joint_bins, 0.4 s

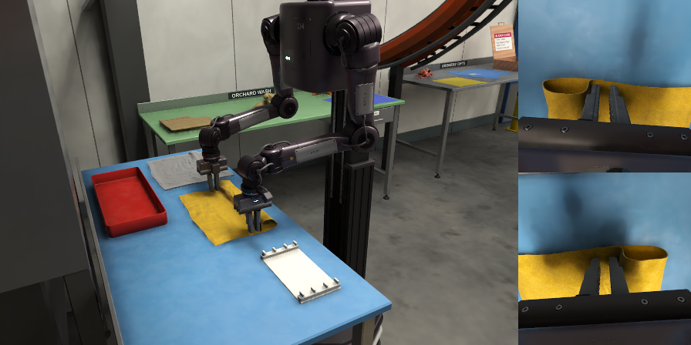R joints -12 5 2 94 -36 -81 125, 371 -222 17, 0 0 -100, -100 1 0, 12. L joints -10 0 -19 93 23 -82 86, 374 130 17, 0 0 -100, 100 -1 0, 12. Torso joints 890. Base. Camera 857 1140 677, -42 -82 -39, -89 46 -3

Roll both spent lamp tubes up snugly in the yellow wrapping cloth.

126 114 139 147 121 108 122 29 128 137 119 147 135 111 131 29 128 128 128 128
